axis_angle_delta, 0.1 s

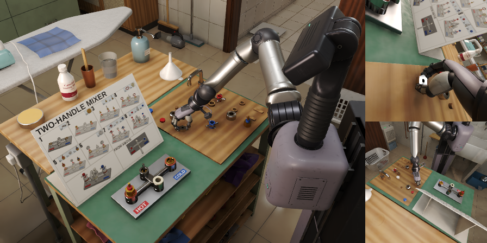R 401 -412 25, 0 0 -100, 99 12 0, 21, tips 13 22 104, 20 56 105, 5 56 106, -8 34 49. Base. Camera 302 625 1000, 7 -74 -67, -100 -9 -1

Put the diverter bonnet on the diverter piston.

position: 0.3 0.6 3.5; rotation: 0.02 0.00 1.00 2.3; gripper: 0.7; thumb: 0.1 1.3 -0.4; index: -0.1 -0.7 -0.2; middle: -0.1 -0.8 -0.3; ring: 0.0 0.0 -0.1
base: 0.0 0.0 0.0
